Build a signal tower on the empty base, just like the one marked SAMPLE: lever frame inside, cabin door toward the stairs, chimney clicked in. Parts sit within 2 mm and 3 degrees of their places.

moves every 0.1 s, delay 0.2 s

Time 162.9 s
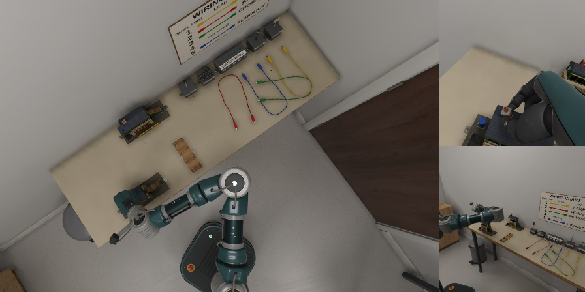C584 R406780224466593485444493583000t516537623i516558624m507545563r490543556l478542551e512728246

R502495499496500507500
R502500499494500509500
R503501500494500510500
R503500500494500510500
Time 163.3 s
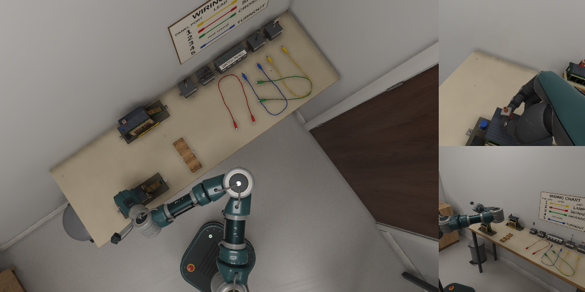C584 R407777224461590482444493583000t516537623i516558624m507545563r490543556l478542551e516729245

R502500499494500510500
R502501499494500509500t499517493
R503501499494500509500
R503501499494501509500
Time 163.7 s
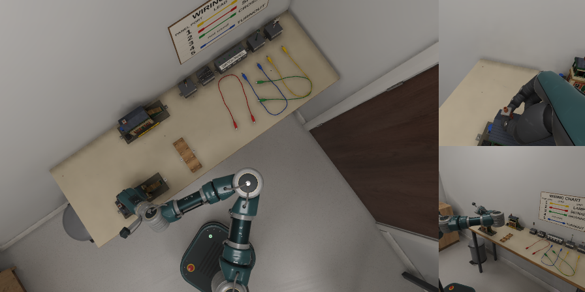C584 R407777224449582474445492583000t516537623i516558624m507545563r490543556l478542551e524733244

R502501499495501509500
R501500499496500507500
R501500499497500505500
R501500499498500504500
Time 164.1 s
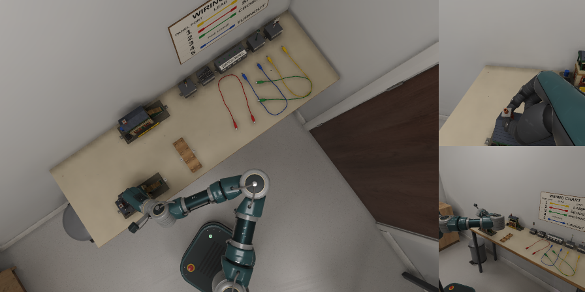C584 R408777224439573468447492584000t514537623i516558624m507545563r490543556l478542551e529736243

R501500499t503517494
hold
hold
hold
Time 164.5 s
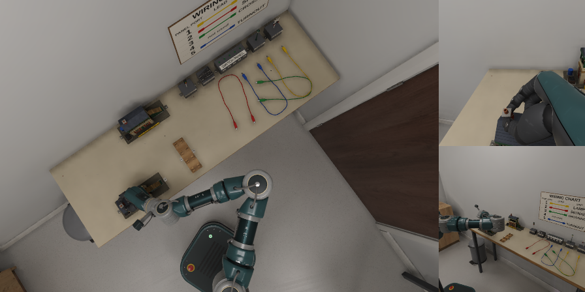C584 R408777224435568466447492584000t514537623i516558624m507545563r490543556l478542551e531737243

hold
hold
R499500498
hold
Rt503518493i503483493
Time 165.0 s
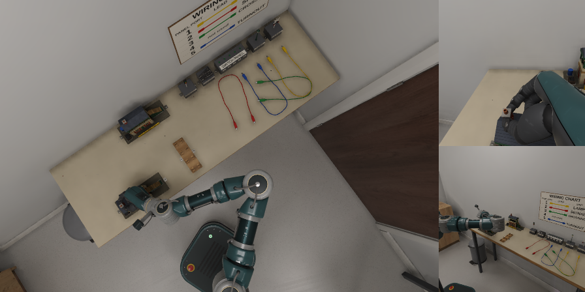C584 R408777224435568466447492585000t514537623i516558624m507545563r490543556l478542551e531737243

hold
hold
hold
R500500498499501499500
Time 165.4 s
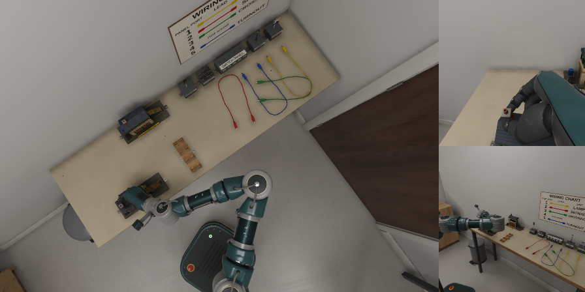C584 R408778224435568466447492584000t514537623i516558624m507545563r490543556l478542551e531737243

R500500499498501499500
R500500499498501499500
R500500499498502499500
R500500498498502498500
R500500498
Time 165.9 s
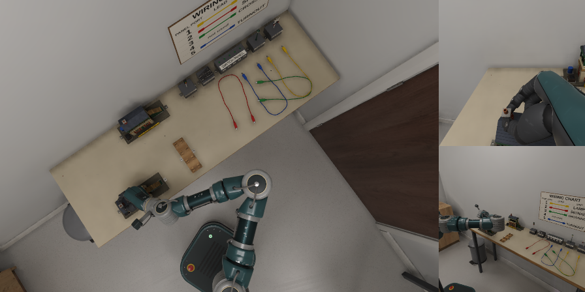C584 R408778224435568465448495585000t514537623i516558624m507545563r490543556l478542551e531737243

R500501499498501499500
R500501499498501499500
R500501499498502499500t504518493
R499500499498502499500
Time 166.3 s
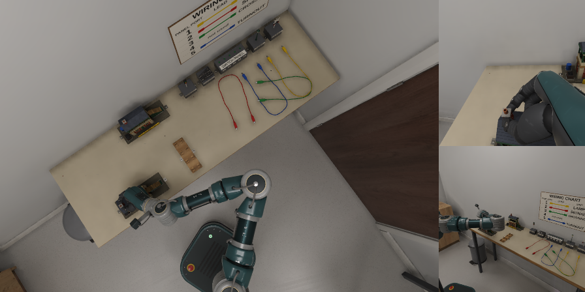C584 R407778224436568464450498586000t514537623i516558624m507545563r490543556l478542551e530737243

R500500499498501498500
R500500499498501499500
R500501499498501499500
R500501499498501499500
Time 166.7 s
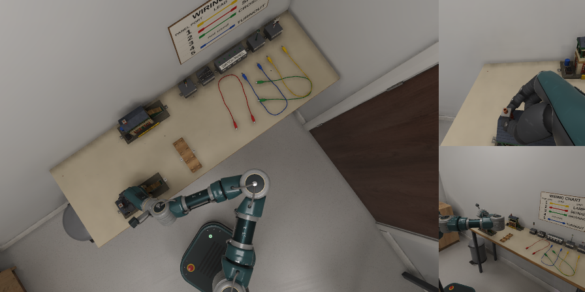C584 R407779224437568463452502587000t515537623i516558624m507545563r490543556l478542551e529737243

R499500499498501499500
R499501499499501499500
R500503498
R501505498
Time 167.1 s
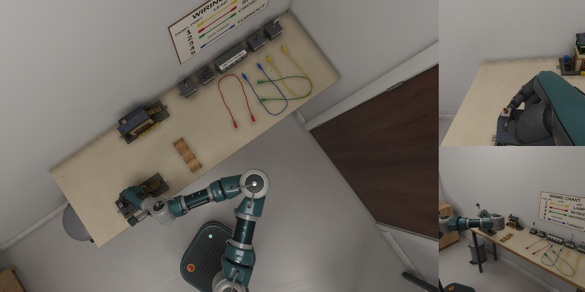C584 R407779224437568462453505588000t515537623i516558624m507545563r490543556l478542551e529736243

R501505498
R500505499
R500505499
R500505498
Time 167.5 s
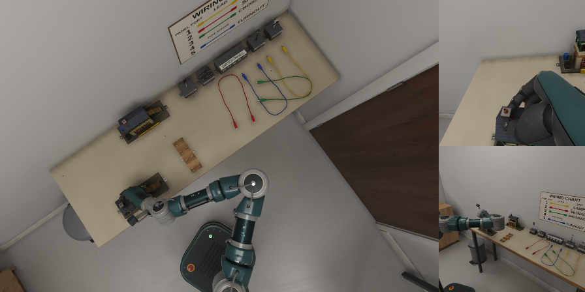C584 R407781224437568462453506588000t515537623i516558624m507545563r490543556l478542551e528737243

R500505498
R500505498e499499501
Re500499500
R500504498
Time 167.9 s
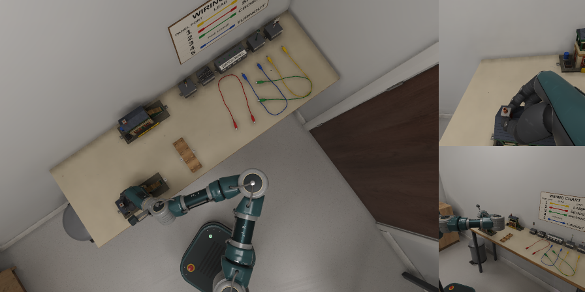C584 R407782224437568462453505588000t516537623i516558624m507545563r490543556l478542551e528737244

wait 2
R500503498t500509497i501492497
Rt499500500i500499500
Rt500499500i500501500
Rt500499500i500502500
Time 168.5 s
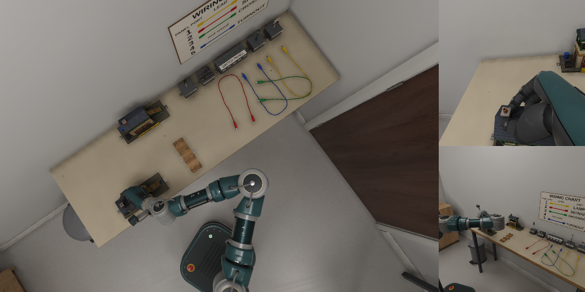C584 R407782224437568463453505588000t516536623i516558624m507545563r490543556l478542551e528737244

Rt500499500i500502500
R500501498t500498500i500503500
Rt500491500i500507501m500500503r500498503l500498502
Rt499491500i499507501m500499504r500497504l500498506
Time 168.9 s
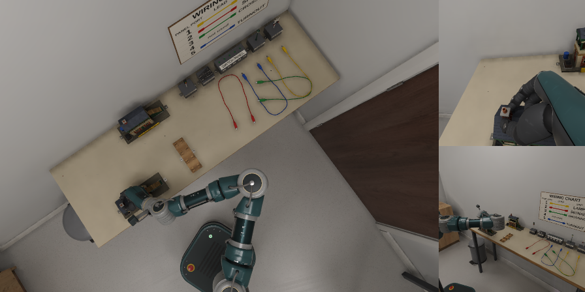C584 R407783224437569463453505588003t516534624i516560624m507545563r490543556l479542550e527737244

Rm500498508r500498506l500498506
Ri499503500m500499507l500499509
Rl500500508
Rt500500501i500501500r500500502l500500506
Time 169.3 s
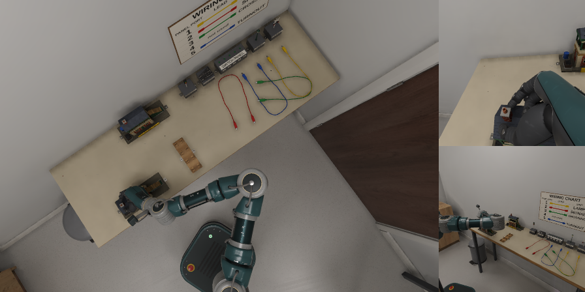C584 R407783224438569463453506588015t515525624i515567625m507543568r490540560l479539555e527737244

Rm499501502r500500502l500501504
Rr500500502
Rr500500502
Rm500500501
Rt500499500l499500501
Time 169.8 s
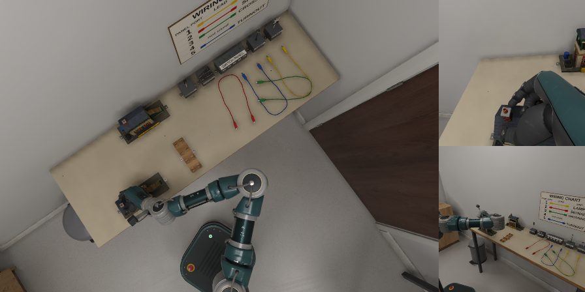C584 R407783224438569463453505588017t515525625i515570625m506544573r490540565l479539563e527737244

R501496498499501501500t500495500i500505500
R501487499499501502500l499500500
R504477501t500496500l500500498
R509470504
R519472509
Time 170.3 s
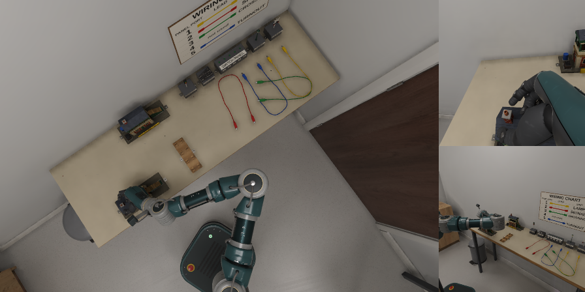C584 R407779224436568463454506589023t515520625i515574625m506543574r490540566l478539564e528737244

R529478516l500500498
R535485519
R534489519
R529492515
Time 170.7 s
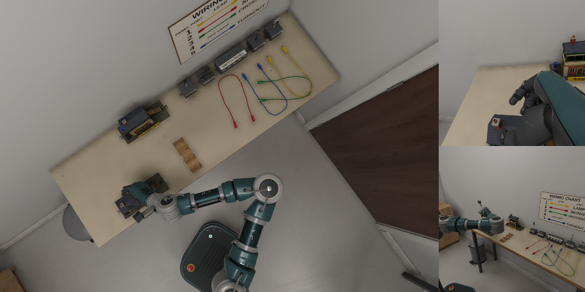C584 R416769230436567463454505589024t515519625i515574625m506543574r490540566l478540561e538736240

R523494513
R518495510l501500499
R514496507
R509497503
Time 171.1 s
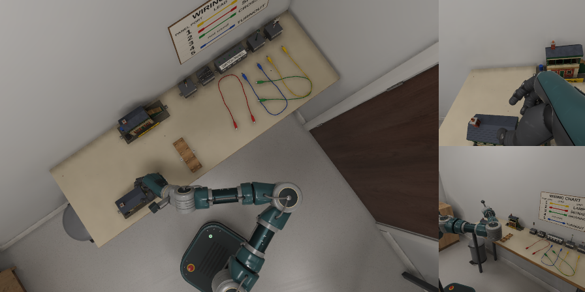C584 R428766237436567463454505589025t515519625i515575625m506543574r490540566l478539560e552738233

hold
hold
R499500498t500502500
R494502496501499500500t500506500i500496500
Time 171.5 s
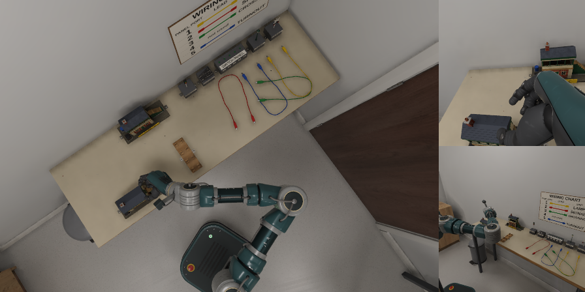C584 R431765238436567463454506589025t515519625i515575625m506543574r490540566l479539560e556738230

R488504492502498500500
R481507488503498499500t500504500i500496500
R476508485503498499500i499500500
R474509484504498499500t500507498i500494499m500500499r500500499
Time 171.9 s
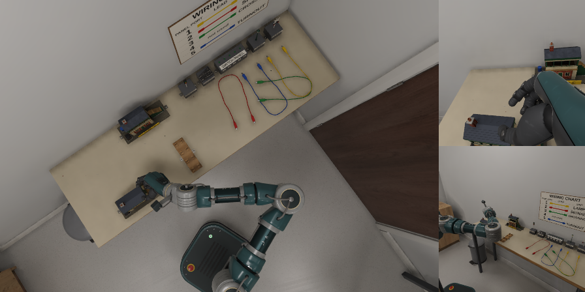C584 R428767237437568463452504588018t515524625i515571625m506543574r490540566l479539560e554738232

R475509484504498499500t500501500i500498500m500500501r499500500
R478509486t500505499i500495499m500501500
R482508488502499500500t501511497i501489497m500500497r500500497l500500498
R487507491t500497500i500500501m500501500r501500500l500499500
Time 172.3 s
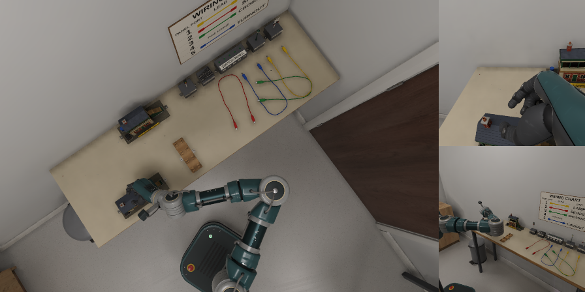C584 R417771231439571464450501587013t515528624i515568625m506543574r490540566l479539559e543736238

R491505493m500500501r500500501
R495503496l500500501
Rt500497501
hold
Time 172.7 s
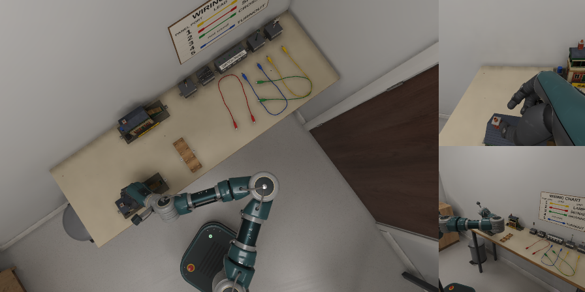C584 R412774228439571465449499586013t515527624i515567626m506544574r490540566l479539559e535736241

R501499498
R500500497
R498504495
R495510491501500501500
R493514490
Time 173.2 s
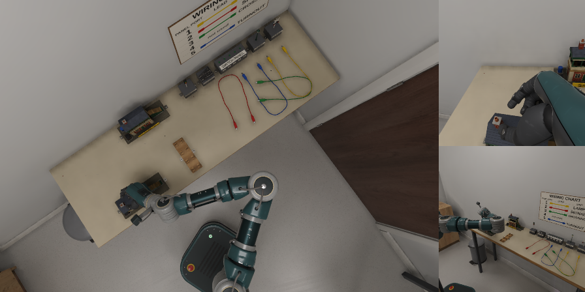C584 R412774228439571465449499586015t515526625i515568626m506544574r490540566l479539559e535736241

R492514491t500504500i500496500
R493512494t500507499i500492498r500500499
R494508495t500503500i500497500r501500500
R497504497r501500500
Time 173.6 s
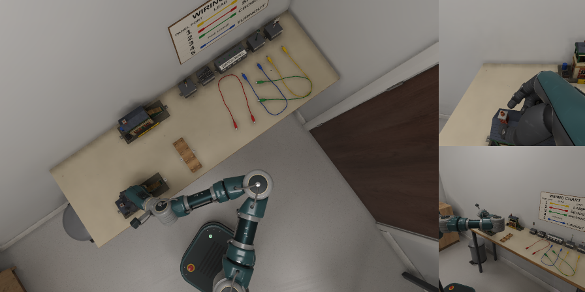C584 R409779225439571465449498586014t515526625i515567626m506544574r490540566l478539559e531738243

Rr500500501
Rr499500500
Rt500503500i500495500
Rt500506500i500493500
